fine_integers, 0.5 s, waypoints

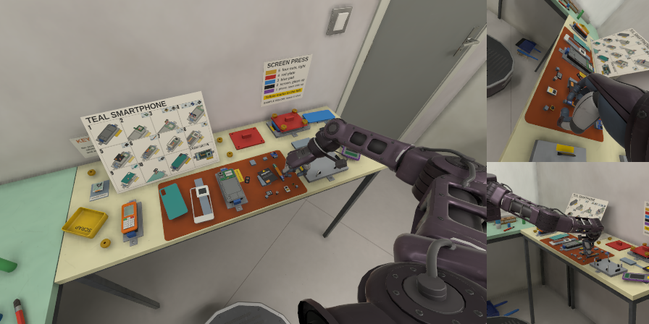R 456 -331 35, 1 0 -100, 26 97 0, 8, tips 14 24 90, 15 54 92, 5 36 62, -8 34 56, -18 33 50. Base. Head -20 49. Camera 124 -30 581, 62 -23 -75, -34 -94 0
45571,-33054,3531,4095,31086,13,821,1448,2447,9027,1477,5434,9195,531,3623,6192,-831,3399,5585,-1812,3306,5035,0,0,0,-3521,8488

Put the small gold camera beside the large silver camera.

44814,-32878,-581,4811,31023,-68,788,1453,2434,9013,1395,5460,9134,530,3630,6230,-835,3402,5595,-1796,3307,5040,2,-12,0,-3516,8490
